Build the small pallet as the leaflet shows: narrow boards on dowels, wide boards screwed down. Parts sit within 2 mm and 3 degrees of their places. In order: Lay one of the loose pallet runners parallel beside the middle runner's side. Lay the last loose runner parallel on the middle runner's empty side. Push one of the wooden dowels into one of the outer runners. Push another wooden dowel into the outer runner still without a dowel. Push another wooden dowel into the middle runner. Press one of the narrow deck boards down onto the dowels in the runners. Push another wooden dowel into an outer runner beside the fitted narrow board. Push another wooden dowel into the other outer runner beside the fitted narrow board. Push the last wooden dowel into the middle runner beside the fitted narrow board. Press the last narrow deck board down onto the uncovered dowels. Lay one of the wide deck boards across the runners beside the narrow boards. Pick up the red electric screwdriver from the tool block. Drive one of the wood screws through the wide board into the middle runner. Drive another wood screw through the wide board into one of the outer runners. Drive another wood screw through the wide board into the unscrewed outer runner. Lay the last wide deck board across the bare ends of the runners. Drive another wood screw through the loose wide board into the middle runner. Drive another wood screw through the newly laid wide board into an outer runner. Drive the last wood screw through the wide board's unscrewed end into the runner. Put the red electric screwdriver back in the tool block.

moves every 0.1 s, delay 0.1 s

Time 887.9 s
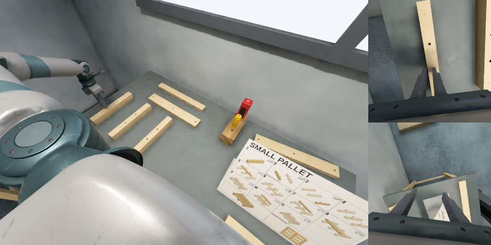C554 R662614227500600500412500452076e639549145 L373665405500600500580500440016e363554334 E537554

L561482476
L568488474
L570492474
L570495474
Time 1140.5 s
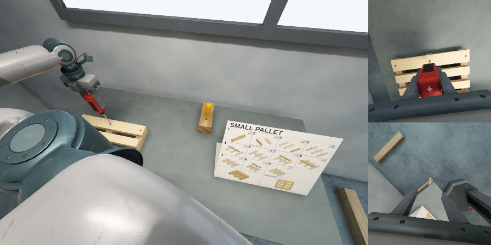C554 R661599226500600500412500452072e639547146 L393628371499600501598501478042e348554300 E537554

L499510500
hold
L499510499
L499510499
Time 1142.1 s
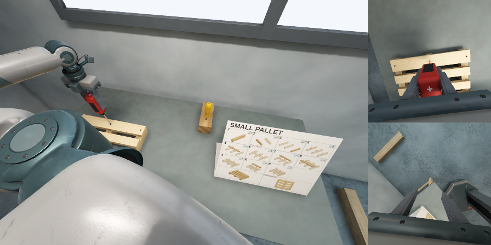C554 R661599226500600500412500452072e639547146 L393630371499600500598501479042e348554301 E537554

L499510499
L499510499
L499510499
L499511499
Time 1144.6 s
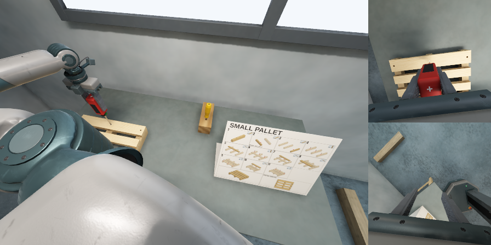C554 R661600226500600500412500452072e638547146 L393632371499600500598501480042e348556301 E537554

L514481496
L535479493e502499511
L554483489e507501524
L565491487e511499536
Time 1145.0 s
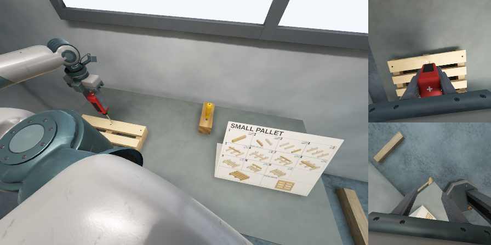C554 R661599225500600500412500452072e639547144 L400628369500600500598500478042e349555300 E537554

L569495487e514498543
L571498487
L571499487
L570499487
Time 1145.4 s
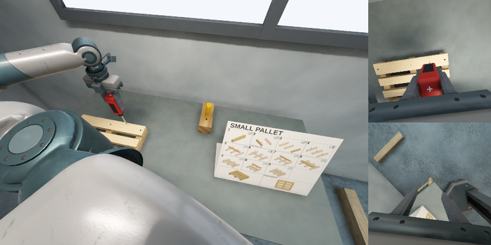C554 R661599225500600500412500452072e639547145 L422626366499600500597501478042e353554314 E537554

L570499486
L571498486
L571498487
L571498487
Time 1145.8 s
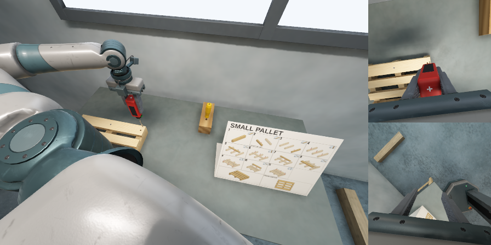C554 R661599225500600500412500452072e639547145 L445627362499600500597501478042e363552333 E537554

L570499487
Re500500500 L571499487e564492561
L571498487e569490558
L571498487
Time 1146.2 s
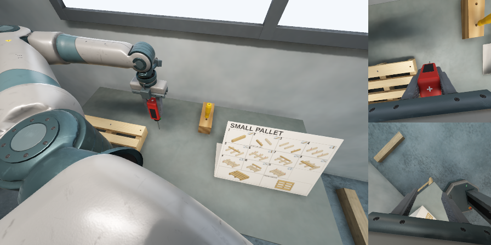C554 R661599225500600500412500452072e639547144 L467627358499600500597501478042e381550354 E537554

L570498487
L570498487
L570498487
L570498489
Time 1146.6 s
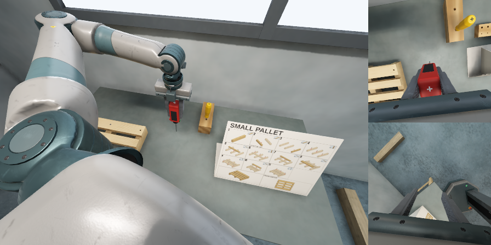C554 R660599225500600500412500452072e638547144 L490626354499600500597501478042e405547370 E537554

L571498492e579497524
L571498497e578495518
L571498501
L571499504
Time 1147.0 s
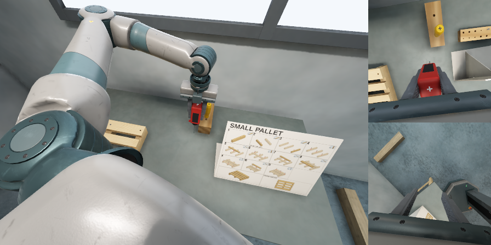C554 R660599225500600500412500452072e638547144 L510626352499600500597501478042e431546379 E537554

L570499507
L570498508
L570498509
L570497509e564500494
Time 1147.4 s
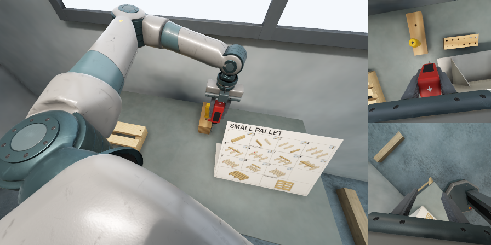C554 R660600225500600500412500452072e638547144 L533627354499600500597501478042e454547381 E537554

L570498510e565500490
L570498510e564500487
L569498510
L570497510
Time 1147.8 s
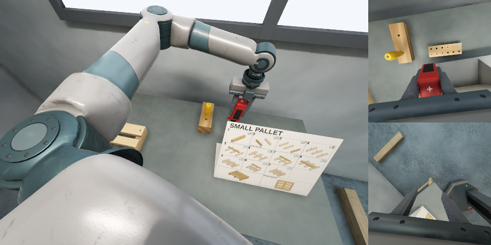C554 R660599225500600500412500452072e638547144 L559627357499600499597501478042e475546379 E537554

L568498510
L567500510
L560504509
L546512508
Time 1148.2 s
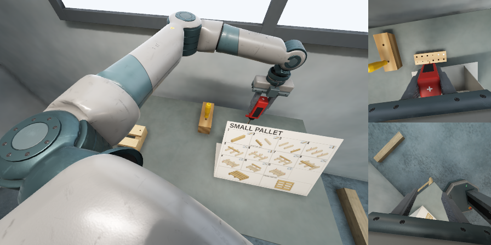C554 R660599225500600500412500452072e637547144 L582627360499600499597501478042e496548372 E537554

L530516506
L515513504
hold
hold
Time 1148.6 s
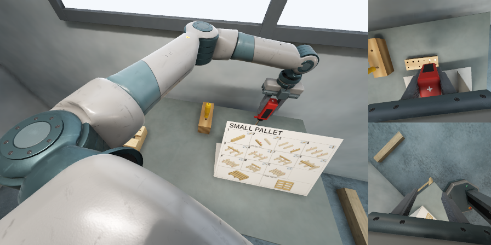C554 R660599225500600500412500452072e637547144 L592631362499600500597500478042e507552366 E537554

hold
hold
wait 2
L497498500
hold
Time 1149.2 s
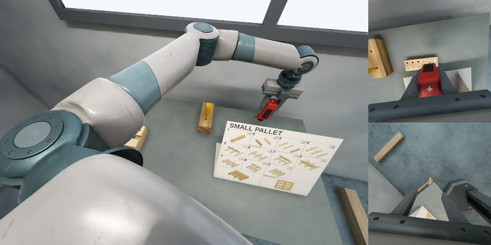C554 R660599225500600500412500452072e637547144 L593632362500600500597500478042e508553365 E537554

L497498501
hold
hold
hold
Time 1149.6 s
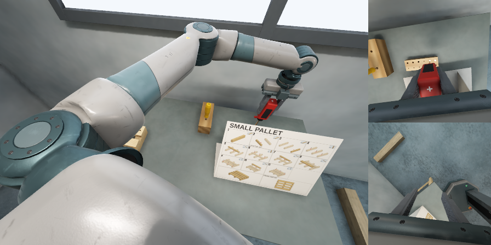C554 R660599225500600500412500452072e637547144 L592632362500600500597500478042e508553365 E537554

L498504499e503501498
L498510498e502506498
L498513498e504506497
L498511498
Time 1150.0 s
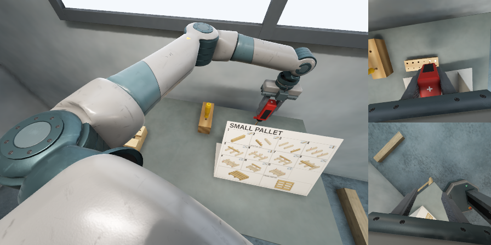C554 R660599225500600500412500452072e637547144 L592634362500600500597500478042e508553365 E537554

L499509499
L498508499
hold
hold
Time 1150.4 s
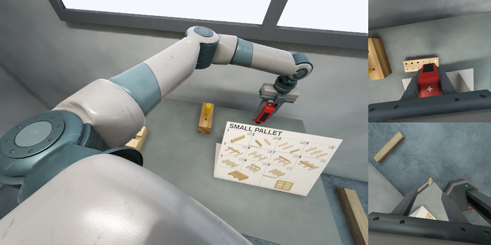C554 R660600225500600500412500452072e637548144 L592637362500600500597500478042e508555365 E537554

hold
L498503500
hold
hold
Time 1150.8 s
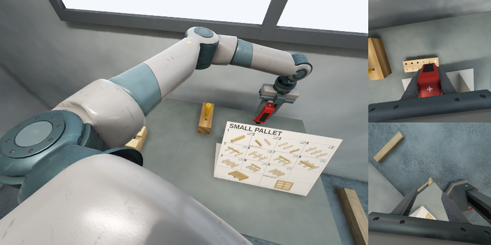C554 R660600225500600500412500452072e638547144 L593638362500600500597500478042e508556365 E537554

hold
hold
L498504500
L497503500
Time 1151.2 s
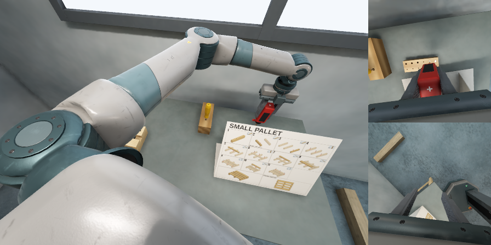C554 R660600225500600500412500452072e638547144 L593638362500600500598500478042e508556365 E537554

L497499499
L497493499
L498487500
L498482500
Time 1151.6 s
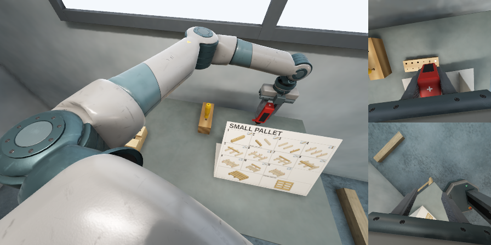C554 R660600225500600500412500452072e637547144 L592638362500600500597500478042e508556365 E537554

L498478499
L498477499
L499471499
L499465500
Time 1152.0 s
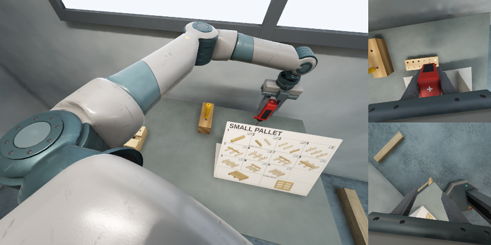C554 R660600225500600500412500452072e637548144 L592631362500600500597500478042e507553366 E537554

L499458500
L498456500e502474498
L498466499
hold
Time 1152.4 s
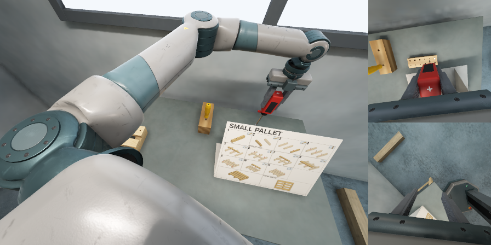C554 R660599225500600500412500452072e637547144 L592619362500600500597500478042e507546366 E537554

hold
hold
hold
hold
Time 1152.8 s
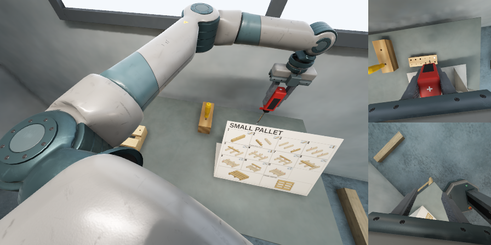C554 R660599225500600500412500452072e637547144 L592615362500600500597500478042e507542366 E537554

L479498499
L459498498
L439498498
L429498498
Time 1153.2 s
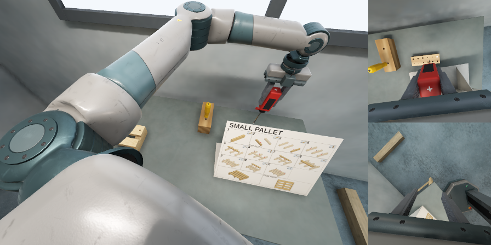C554 R660599225499600500412500452072e637547144 L585615362500600501597500478042e502542369 E537554

L425498497
L424498496e434498521
L424498496e434496517
L424498496e434495513
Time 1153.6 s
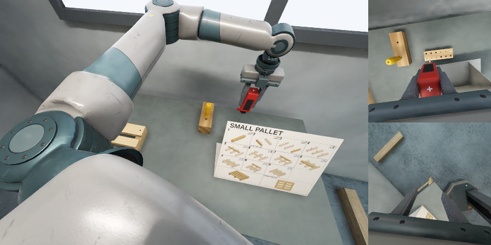C554 R660599225500600500412500452072e638547144 L565615361501600501597499478042e481541377 E537554

L424499496
L423499496
L423499497
L423499497
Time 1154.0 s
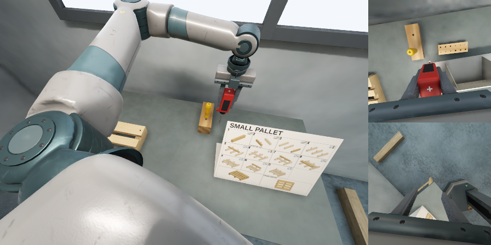C554 R660599225499600500412500452072e638547144 L539615360500600500597500478042e459540381 E537554

L424499497
L424498497e425502491
L424498497e425502486
L423499499e423502480
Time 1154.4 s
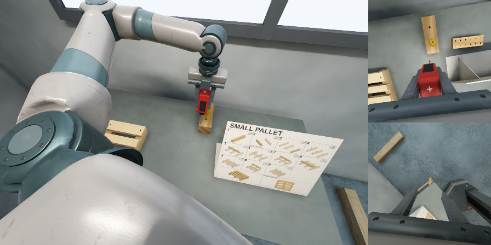C554 R660599225499600500412500452072e638548144 L515616359501600500597499478042e435542380 E537554

L424500501e422505475
L424499504e422508470
Re501496502 L425498506
L424499508
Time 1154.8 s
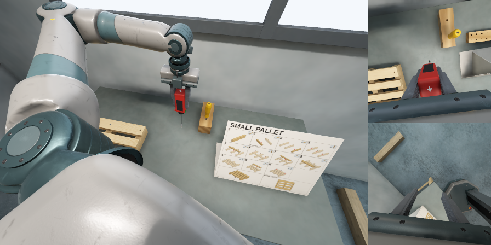C554 R660598225500600500412500452072e638547144 L494615360501600500597499478042e410543372 E537554

L424500509
L425499509
L426498509
L426498509
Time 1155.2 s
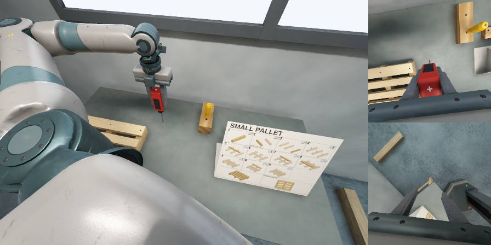C554 R660599225500600500412500452072e638547144 L467616363501600500597499478042e385547357 E537554

L426498510
L426499509e452513438
L426499509e458515439
L426499509
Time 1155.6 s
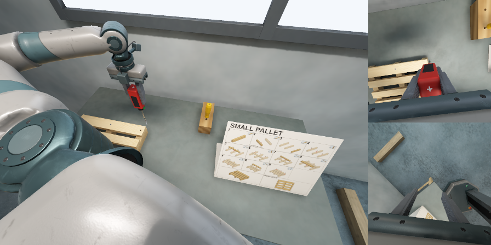C554 R661599225500600500412500452072e639547144 L443616367500600500597500478042e366550338 E537554

L426499509
L426499509
L426498510e478510449
L426498510e483509455
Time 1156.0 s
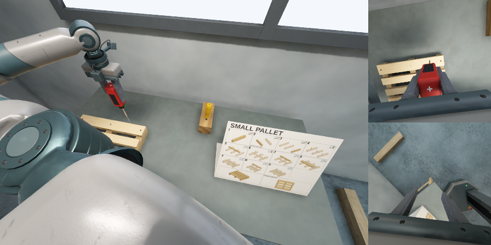C554 R661599225500600500412500452072e639547144 L420616370501600500597499478042e355555318 E537554

L426498510e486509459
L426499509e489506464
L426498509e492505470
L426498510e493503473
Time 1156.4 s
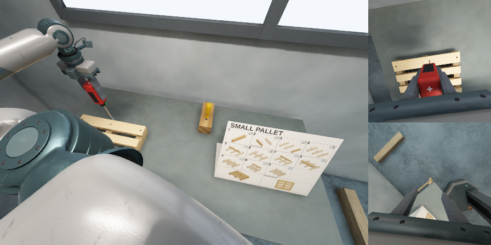C554 R661599225500600500412500452072e639547145 L396616373501600500597499478042e350558304 E537554

L427498510e495501479
L426499510e497501486
L426498510
L427498510
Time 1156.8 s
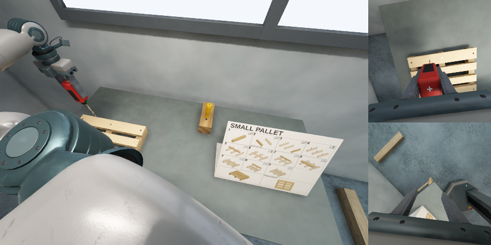C554 R661599225500600500412500452072e639547145 L376616376501600499597499477042e348559297 E537554

L433498509
L443498508
L462498506e501500504
L480497504e501502504
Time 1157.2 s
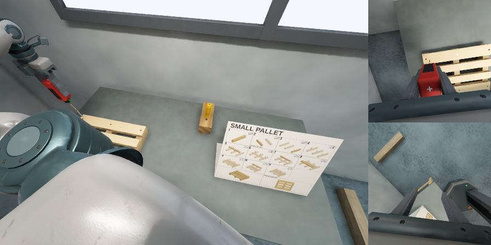C554 R661599225500600500412500452072e639547145 L352616379501600500597499478042e348558295 E537554

L493497502e501502503
Le500499500
hold
hold
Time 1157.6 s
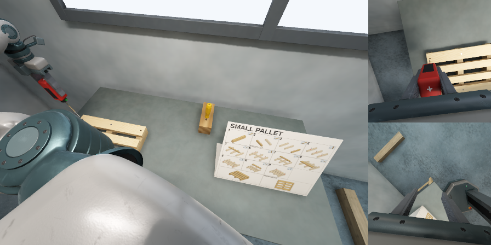C554 R661599225500600500412500452072e639547145 L348617380500600500597500478042e348558296 E537554

hold
hold
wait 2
L502498499
hold
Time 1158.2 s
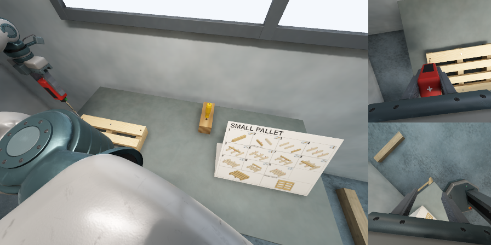C554 R661599225500600500412500452072e639547145 L348616380500600500597500478042e348558296 E537554

hold
hold
hold
L500506499
L501515499
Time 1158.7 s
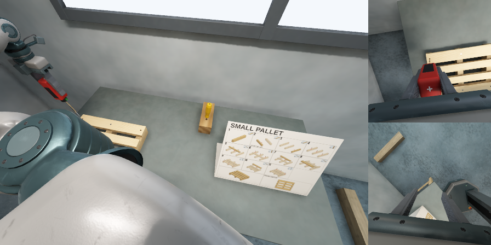C554 R661599225500600500412500452072e639547145 L349616380500600500597500478042e348557296 E537554

L500520499
L500520499
L500518499
L500516499
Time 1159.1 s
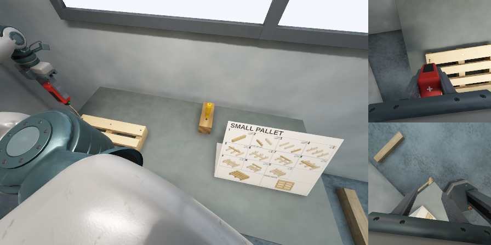C554 R661599225500600500412500452072e639547145 L349623380500600500597500478042e348558296 E537554

L500514498
L500511499e501507499
L500509498e501507500
L501508499e501506500
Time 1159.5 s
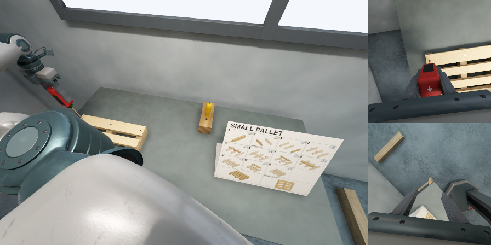C554 R661599225500600500412500452072e639547145 L349628380500600500597500478042e348560296 E537554

L500507498e500502500
hold
hold
hold
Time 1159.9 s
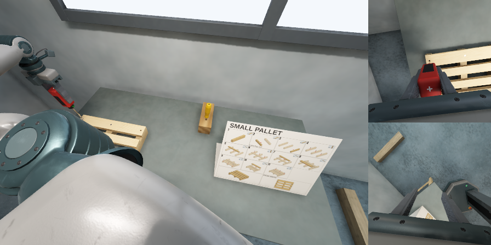C554 R661600225499600500412500452072e638547145 L349629381499600501598501478042e348561296 E537554

hold
hold
L499508499
L499509500
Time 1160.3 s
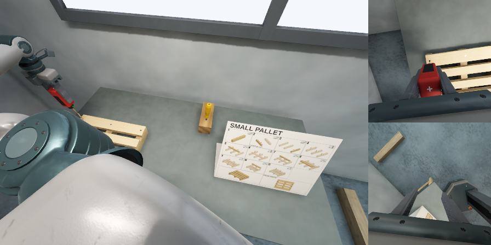C554 R661600225500600500412500452072e639547145 L349629381499600501598501478042e348561296 E537554

L499510500
hold
L499510499
L499510499
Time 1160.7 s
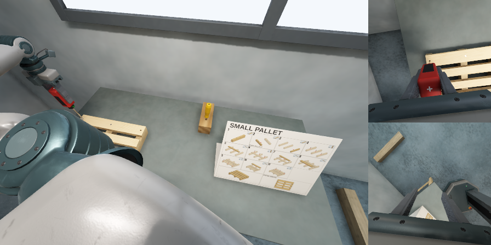C554 R661600226500600500412500452072e638547145 L349629381499600500598501478042e348561297 E537554

hold
L499510499
hold
L499510499
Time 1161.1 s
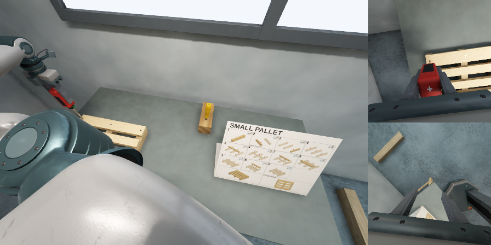C554 R661600226500600500412500452072e639547145 L349629381499600501598501478042e348561297 E537554

hold
L499510499
hold
L499510499
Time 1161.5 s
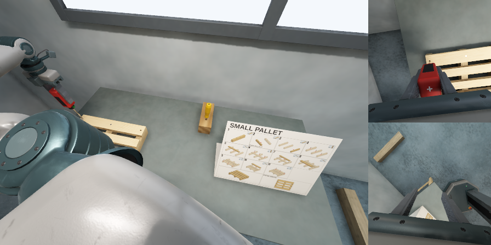C554 R661600226500600500412500452072e639547145 L349630381499600501598501478042e348561297 E537554

hold
L499510499
hold
L499510499
